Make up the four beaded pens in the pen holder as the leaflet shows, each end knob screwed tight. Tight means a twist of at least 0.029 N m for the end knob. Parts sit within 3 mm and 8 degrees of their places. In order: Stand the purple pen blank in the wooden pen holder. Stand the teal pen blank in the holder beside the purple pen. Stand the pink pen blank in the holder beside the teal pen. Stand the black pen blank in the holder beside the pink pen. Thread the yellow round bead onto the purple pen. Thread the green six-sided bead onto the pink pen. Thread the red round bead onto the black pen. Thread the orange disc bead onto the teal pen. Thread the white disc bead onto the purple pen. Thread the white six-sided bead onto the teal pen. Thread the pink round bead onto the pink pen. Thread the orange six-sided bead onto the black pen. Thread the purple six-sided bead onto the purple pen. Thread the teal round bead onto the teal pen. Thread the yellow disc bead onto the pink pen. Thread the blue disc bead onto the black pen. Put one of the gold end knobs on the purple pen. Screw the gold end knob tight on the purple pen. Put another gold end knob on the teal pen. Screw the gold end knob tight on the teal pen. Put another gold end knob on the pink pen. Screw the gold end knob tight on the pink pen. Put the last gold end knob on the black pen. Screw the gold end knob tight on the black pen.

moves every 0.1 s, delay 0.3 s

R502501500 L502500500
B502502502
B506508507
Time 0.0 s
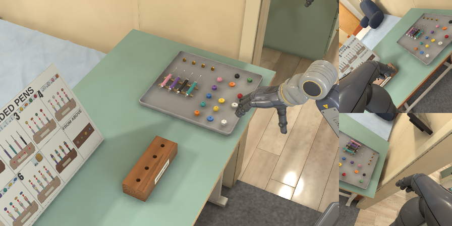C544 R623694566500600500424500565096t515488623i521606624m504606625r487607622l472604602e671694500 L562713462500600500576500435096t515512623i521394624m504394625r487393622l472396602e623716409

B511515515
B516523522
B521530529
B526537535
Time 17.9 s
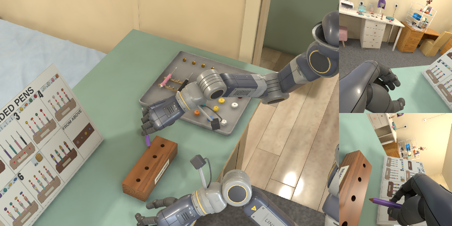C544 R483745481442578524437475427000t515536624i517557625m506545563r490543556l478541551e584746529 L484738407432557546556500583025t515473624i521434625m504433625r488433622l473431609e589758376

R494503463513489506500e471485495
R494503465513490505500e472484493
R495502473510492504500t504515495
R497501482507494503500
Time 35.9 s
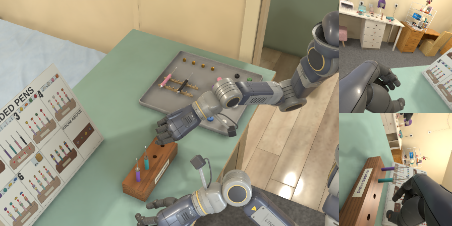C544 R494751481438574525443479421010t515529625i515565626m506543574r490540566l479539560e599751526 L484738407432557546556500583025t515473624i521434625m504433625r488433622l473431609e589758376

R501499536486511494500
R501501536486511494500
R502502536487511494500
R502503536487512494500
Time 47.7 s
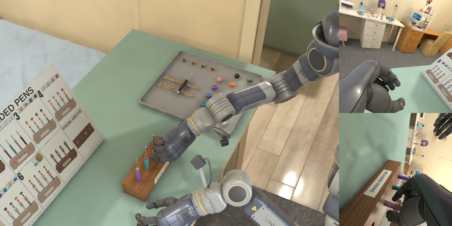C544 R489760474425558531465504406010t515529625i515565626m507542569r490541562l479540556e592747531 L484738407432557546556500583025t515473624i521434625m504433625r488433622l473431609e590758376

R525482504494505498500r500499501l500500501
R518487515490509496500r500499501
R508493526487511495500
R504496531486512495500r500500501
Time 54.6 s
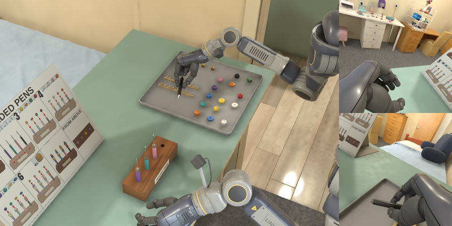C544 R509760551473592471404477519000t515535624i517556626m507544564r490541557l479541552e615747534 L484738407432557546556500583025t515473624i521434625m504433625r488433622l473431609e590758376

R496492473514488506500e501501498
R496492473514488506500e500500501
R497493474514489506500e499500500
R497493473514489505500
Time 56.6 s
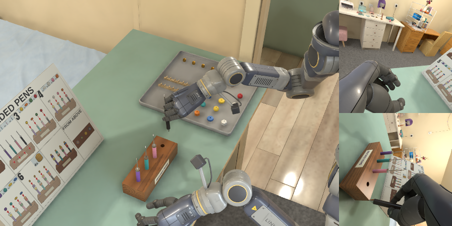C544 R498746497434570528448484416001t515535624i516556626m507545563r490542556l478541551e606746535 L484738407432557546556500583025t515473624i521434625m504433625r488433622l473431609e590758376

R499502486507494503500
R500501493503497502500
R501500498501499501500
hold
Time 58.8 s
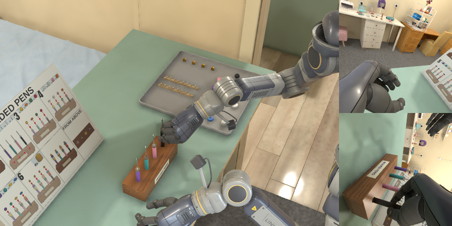C544 R495754485424557530465503406001t516535624i516556626m507545563r490543556l478541551e602746535 L484738407432557546556500583025t515473624i521434625m504433625r488433622l473431609e590758376

hold
hold
hold
Rt501508498i501493498
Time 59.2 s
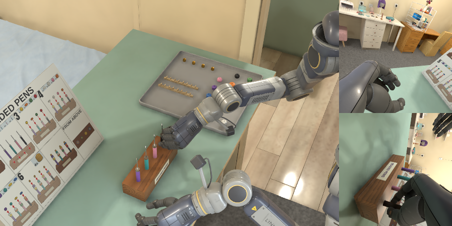C544 R494760485424557530465503406001t516535624i516556626m507545563r490543556l478541551e604747534 L484738407432557546556500583025t515473624i521434625m504433625r488433622l473431609e590758376

Rt499500500i500499500
Rt500498500i500501500
Rt500497500i500502500
Rt501497499i500504499
Rt500495499i499508499m500500502r500499502l500499501
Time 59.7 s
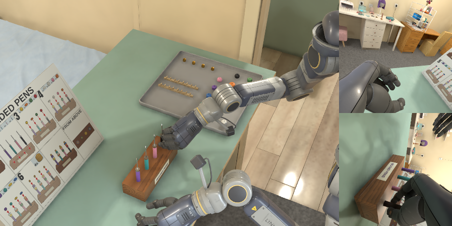C544 R494760485424557530465503406002t516534625i516557626m507545563r490543556l478541551e604747534 L484738407432557546556500583025t515473624i521434625m504433625r488433622l473431609e590758376

Rt500497500i499506500m500498506r500500504l501497503
Rt499499500i499504500m500499504r500498506l500498505
R506498498m499499507r500499503l500499503
R514491495r500497504l500500502
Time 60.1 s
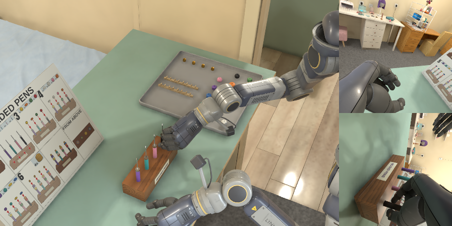C544 R494760485424557530465503406008t516530624i516560625m507545563r490543556l478541551e604747534 L484738407432557546556500583025t515473624i521434625m504433625r488433622l473431609e590758376

R522485495499502499500t500497500i500503500m500500505r500498503l501500502
R529481497497504498500m500500502
R528483505495507497500i500502500m500500502r500500502
R522489515492511495500t500499500m500500502l500500502
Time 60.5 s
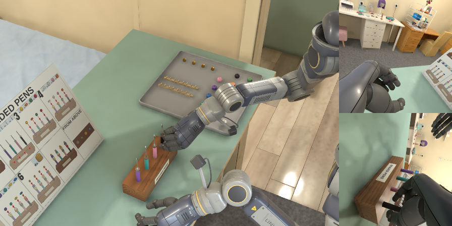C544 R497758484424557530465503406010t515529624i515565625m506543571r490541562l478539555e606747533 L484738407432557546556500583025t515473624i521434625m504433625r488433622l473431609e590758376

R517494522490514493500r500501501
R516496524489515493500r500501501l500500502
R516498525489514493500
R516501525490514493500e513497503
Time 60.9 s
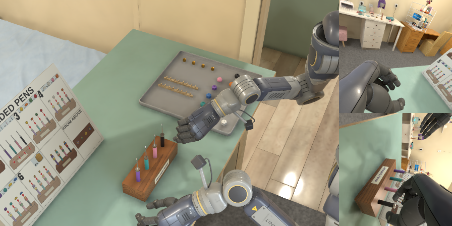C544 R507752485428562532458499409014t515526624i515567625m506543573r490540565l479539557e614749531 L485738407432557546556500583025t515473624i521434625m504433625r488433622l473431609e590758376

R516503524490515493500e511491512
R515505522490514493500e510486518
R513507522490514493500e511483520
R513508522489514493500e512482520
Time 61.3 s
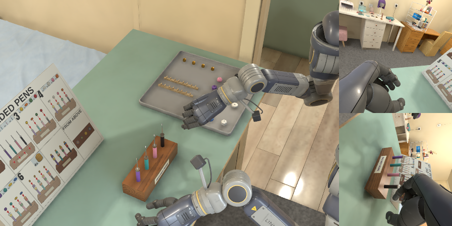C544 R515751497445575535437490423014t515526624i515567625m507543574r490540566l479539559e621748530 L484738407432557546556500583025t515473624i521434625m504433625r488433622l473431609e590758376

R514508523489515493500e513480520
R515509523490515494500e514478519
R515510523490514494500e516475519
R515511523490514493500e514474518
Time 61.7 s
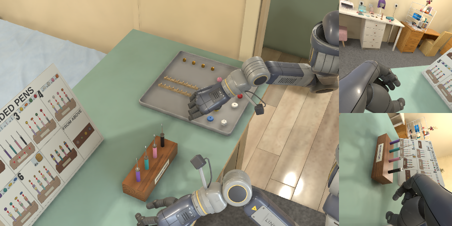C544 R522753507460586532421486441014t515526624i515568625m507543574r490541566l479539559e626741538 L484738407432557546556500583025t515473624i521434625m504433625r488433622l473431609e590758376

R514510524490514493500e513473517
R514510524490514493500e513471517
R514510524489514493500e511469516
R515510524489514494500e511464516
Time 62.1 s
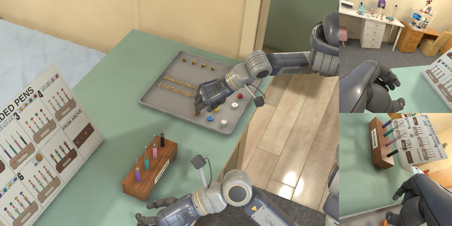C544 R528758517476594525409487462014t515526624i515568625m507543574r490541566l479539559e633731546 L485738407432557546556500583025t515473624i521434625m504433625r488433622l473431609e590758376

R515510523490514494500e509459517
R515511523490514493500e505457516
R513509520491512494500e503463512
R510507515494509496500e502475507
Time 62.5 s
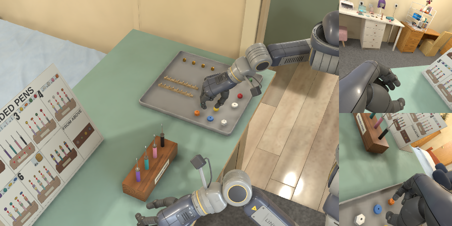C544 R534762526488598515402491481014t515526624i515568625m507543574r490541566l479539559e639717553 L484738407432557546556500583025t515473624i521434625m504433625r488433622l473431609e589758376

R506504509496506498500e501484504
Re500492502
hold
hold
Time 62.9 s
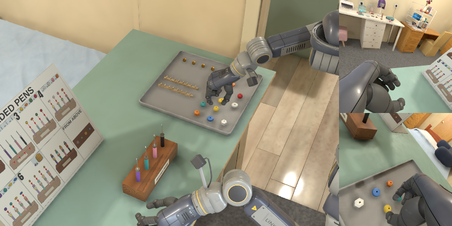C544 R541766536499600501400499503014t515526624i515568625m507543574r490541566l479539559e641702558 L485738407432557546556500583025t515473624i521434625m504433625r488433622l473431609e590758376

hold
hold
hold
R501500498
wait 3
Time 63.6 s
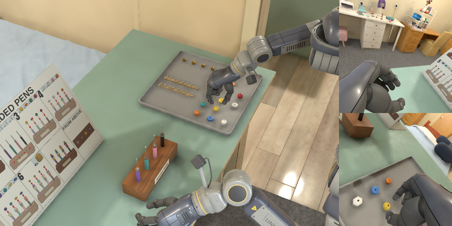C544 R541766537500600499400500505014t515526624i515568625m507543574r490541566l479539559e641700558 L485738407432557546556500583025t515473624i521434625m504433625r488433622l473431609e590758376

R498509500501500500500e492497504
R496516500e488495507
R497517500e490498505
R499514501e494501502
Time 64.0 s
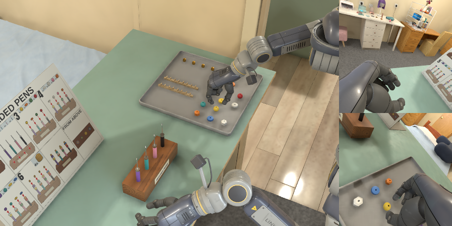C544 R541766536500600499400500505014t515526624i515568625m507543574r490541566l479539559e641701558 L485738407432557546556500583025t515473624i521434625m504433625r488433622l473431609e590758376

R501508500500499500500
R502503499
hold
Rt500503500i500496500
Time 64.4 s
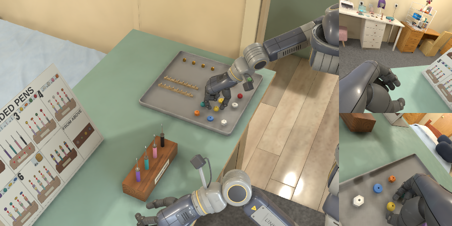C544 R540773537500600500400500505014t515526624i515568625m507543574r490541566l479539559e638700560 L484738407432557546556500583025t515473624i521434625m504433625r488433622l473431609e589758376

Rt500504500i500495500
Ri500495500
Rt499504500i500495500
Rt500503500i501495500
